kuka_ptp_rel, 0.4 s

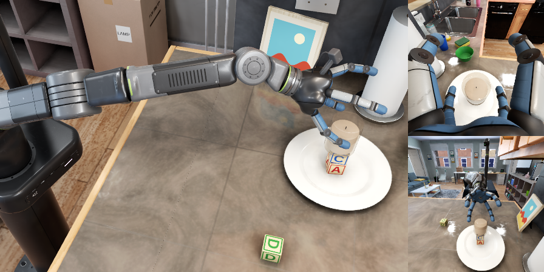R joints -8 60 56 39 103 -30 -12, 815 375 211, 86 38 -35, 6 -75 -66, 147, tips 0 -82 147, 82 0 147, 0 81 147, -82 0 147. Camera 868 -344 824, -35 58 -74, 86 52 0

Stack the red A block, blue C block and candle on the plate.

PTP_REL {A1 2.38, A2 -5.72, A3 3.49, A4 2.08, A5 2.95, A6 -4.86, A7 -2.59}
GRIP(146.4)
